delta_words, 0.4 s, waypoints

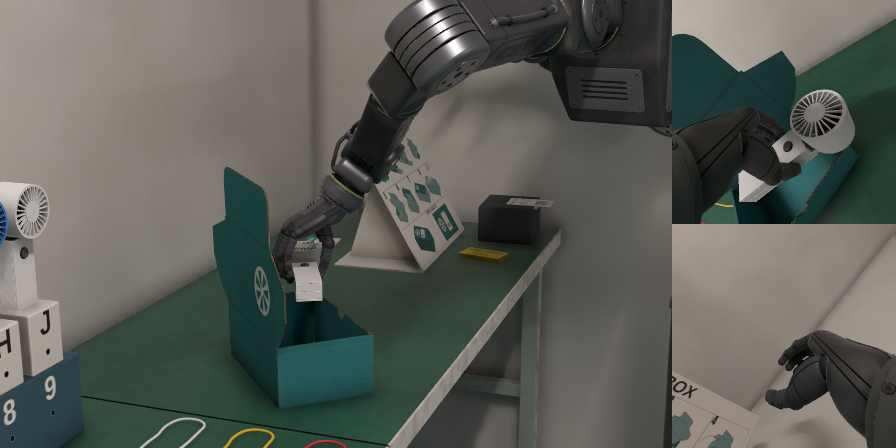R 203 211 2166, -64 70 31, -62 -71 34, 36, tips 12 15 105, 18 63 105, 3 64 105, -10 64 102, -23 66 92. L -50 438 1486, 0 100 1, 100 0 7, 30, tips 13 -19 104, 17 -61 105, 3 -61 105, -11 -62 102, -22 -62 92. Base. Camera 1369, 0 24 97, 100 1 0

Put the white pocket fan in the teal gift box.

R away 1 close 1t500499499i500500500r500500500l499501500 L left 10 near 62 ccw 17 close 15t502468487i501520494m500509497r500504499l500500500 B500500499
